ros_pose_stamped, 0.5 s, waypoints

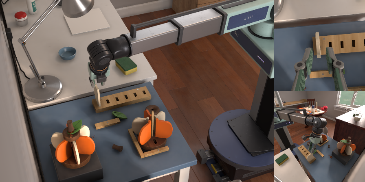R 854 76 145, -2 -41 -91, -100 5 0, 26. Base. Camera 1128 1289 1217, -25 -70 -67, -94 34 -1
pose: {position: {x: 0.8540, y: 0.0756, z: 0.1449}, orientation: {x: 0.675, y: -0.708, z: 0.143, w: 0.151}}
gripper: {position: 0.0260}
base: {forward: 0.0000, left: 0.0000, turn_left: 0.000}

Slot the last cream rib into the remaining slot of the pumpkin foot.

pose: {position: {x: 0.8571, y: 0.0557, z: 0.1449}, orientation: {x: 0.689, y: -0.686, z: 0.166, w: 0.162}}
base: {forward: -0.0001, left: 0.0000, turn_left: 0.000}
